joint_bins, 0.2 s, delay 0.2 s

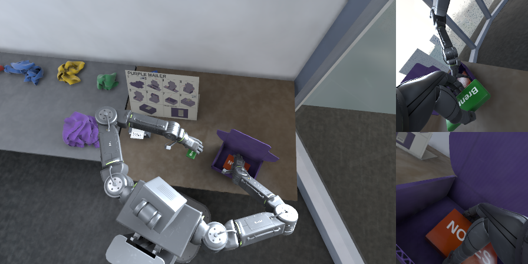R joints 75 54 -117 113 18 -41 95, 471 -170 19, -1 18 -98, 99 13 1, 81, tips 12 -14 102, 18 89 104, 3 87 105, -11 85 102, -23 81 89. L joints 92 49 -104 124 92 -38 -23, 401 49 182, 11 -7 -99, 2 100 -7, 43, tips 13 -9 105, 18 -65 105, 3 -65 105, -11 -64 102, -23 -62 92. Torso joints 733. Base. Camera 104 -137 1374, 31 17 -94, 45 -89 -1

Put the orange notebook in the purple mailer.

128 128 128 128 128 128 128 255 128 125 127 128 130 126 128 131 126 128 131 127 128 131 126 128 128 128 128 128 128 128 90 128 128 128 128 128 128 128 128 128 128 128 128 128 128 128 128 128 128 128
